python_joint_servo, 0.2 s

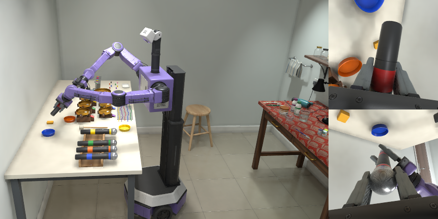R joints 136 36 34 104 159 1 140, 635 -99 236, 65 59 -48, -69 72 -5, 47. L joints 89 9 90 48 82 56 83, 732 -30 156, 44 -49 -75, 72 -30 63, 38. Torso joints 707. Base. Camera 678 2041 1025, -30 -87 -39, -95 31 6
right.servo_j([2.376, 0.629, 0.594, 1.823, 2.771, 0.019, 2.445])
right.gripper.move(0.047)
left.servo_j([1.551, 0.151, 1.577, 0.831, 1.430, 0.986, 1.441])
left.gripper.move(0.038)
torso.move(0.707)
base.move(0.000, 0.000, 0.000)

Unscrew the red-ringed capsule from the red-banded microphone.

right.servo_j([2.368, 0.637, 0.605, 1.823, 2.471, 0.026, 2.143])
right.gripper.move(0.037)
left.servo_j([1.552, 0.153, 1.579, 0.835, 1.432, 0.989, 1.439])
left.gripper.move(0.000)
